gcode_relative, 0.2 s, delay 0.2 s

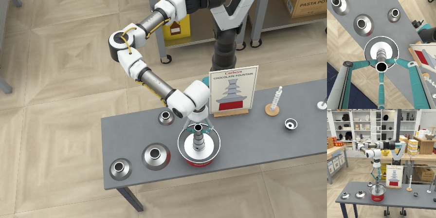R 527 -299 271, 0 0 -100, -29 96 0, 28, tips 0 -21 198, 19 10 199, -17 10 199. Base. Camera 1087 -431 1519, -49 1 -87, 21 97 -11

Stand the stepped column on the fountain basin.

G91 G1 X0.4 Y-0.4 Z1.2 A0.0 B0.0 C0.0 S14.9
M100 (thumb) 0.0 -11.3 3.4
M100 (index) 13.7 9.8 5.4
M100 (middle) -11.4 8.2 3.8
